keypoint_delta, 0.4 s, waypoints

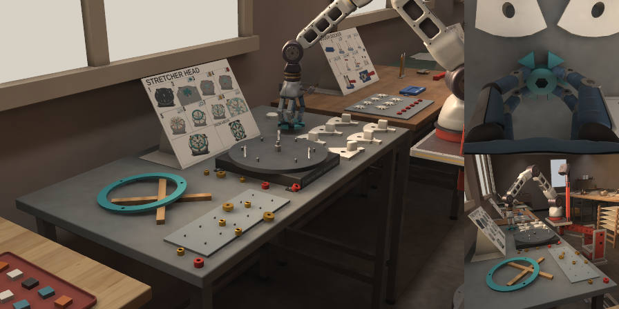R 207 541 1861, -1 100 0, -58 0 -81, 32, tips 19 -24 146, 18 24 146, -18 24 146, -18 -24 146. Base. Camera 584, -1 34 94, 100 2 0

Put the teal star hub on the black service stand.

R500494500492499488509499512t500514495i500479492m500479492r500522492
